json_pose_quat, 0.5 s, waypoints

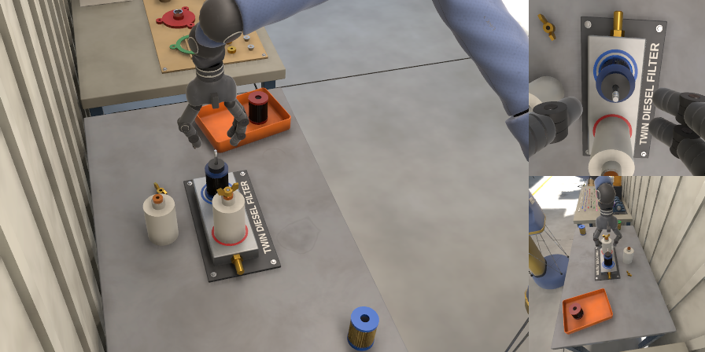R 619 -777 200, -1 1 -100, -98 22 1, 63, tips 0 -44 176, 15 42 178, -15 42 178. Base. Camera 1035 263 1164, -33 -63 -70, -89 46 1
{"arm": {"position": [0.619, -0.777, 0.200], "rotation": [0.001, -0.624, 0.781, 0.007], "gripper": 0.063, "thumb": [0.000, -0.044, 0.176], "index": [0.015, 0.042, 0.178], "middle": [-0.015, 0.042, 0.178]}, "base": [0.000, 0.000, 0.000]}

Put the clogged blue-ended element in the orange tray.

{"arm": {"position": [0.619, -0.777, 0.116], "rotation": [0.000, -0.624, 0.781, 0.007], "gripper": 0.064}, "base": [0.000, 0.000, 0.001]}
